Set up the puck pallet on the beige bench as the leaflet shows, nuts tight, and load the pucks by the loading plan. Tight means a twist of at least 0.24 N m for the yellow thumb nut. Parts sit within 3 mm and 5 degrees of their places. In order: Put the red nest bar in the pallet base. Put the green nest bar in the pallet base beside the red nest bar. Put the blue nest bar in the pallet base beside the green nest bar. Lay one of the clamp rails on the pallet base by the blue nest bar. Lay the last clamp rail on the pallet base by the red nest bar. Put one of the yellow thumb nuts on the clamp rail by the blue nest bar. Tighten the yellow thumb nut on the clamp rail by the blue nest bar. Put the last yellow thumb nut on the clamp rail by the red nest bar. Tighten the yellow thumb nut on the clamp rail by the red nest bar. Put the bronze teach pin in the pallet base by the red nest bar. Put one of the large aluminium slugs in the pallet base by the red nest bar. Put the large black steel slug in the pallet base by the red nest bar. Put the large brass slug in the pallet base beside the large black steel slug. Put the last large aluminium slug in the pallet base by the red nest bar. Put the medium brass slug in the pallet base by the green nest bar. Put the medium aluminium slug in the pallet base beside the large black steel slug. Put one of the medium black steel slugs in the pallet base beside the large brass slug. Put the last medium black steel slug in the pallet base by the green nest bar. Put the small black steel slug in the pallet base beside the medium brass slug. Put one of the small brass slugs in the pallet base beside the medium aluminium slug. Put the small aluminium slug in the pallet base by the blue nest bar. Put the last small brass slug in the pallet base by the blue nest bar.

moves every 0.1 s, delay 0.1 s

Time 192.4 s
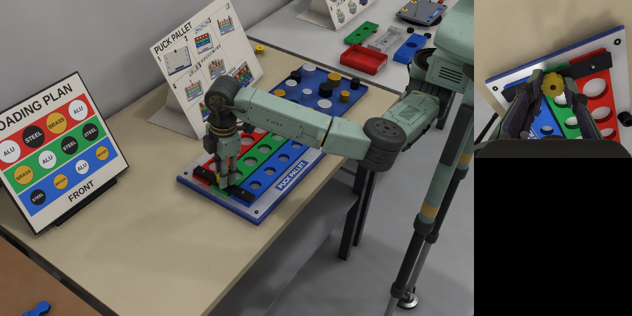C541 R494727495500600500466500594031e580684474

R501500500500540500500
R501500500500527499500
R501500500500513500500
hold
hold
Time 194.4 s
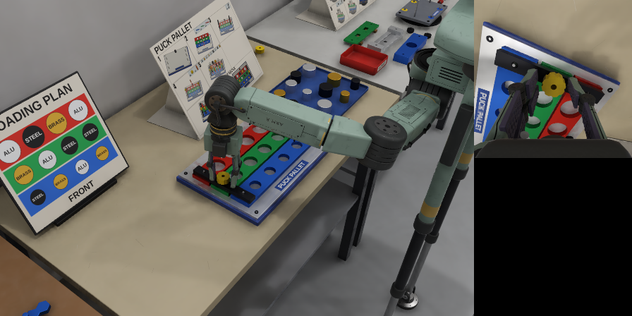C541 R494727495500600500400500502045e581682474

R500500500500444500500
R500500500500444500500
R500500500500445500500
R500500500500444500500
R500500500500445500500
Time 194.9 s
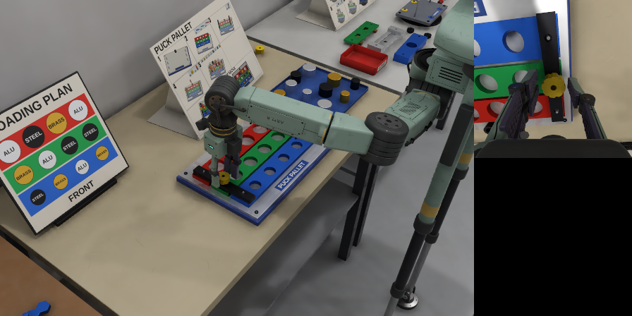C541 R494727495500600500458500409045e581679474

R500500500500444500500
R500499500500445500500
R500499500500444500500
R500500500500444500500
R500500500500444500500e500496501
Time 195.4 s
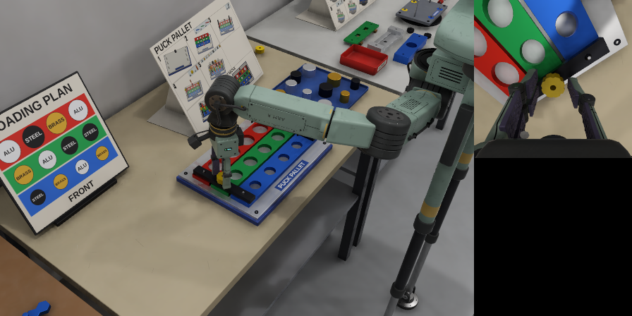C541 R494727495500600500548500413045e582675475

R500500500500445500500
R500500500500446500500
R500500500500445500500
R500500500500445500500
R500500500500444500500
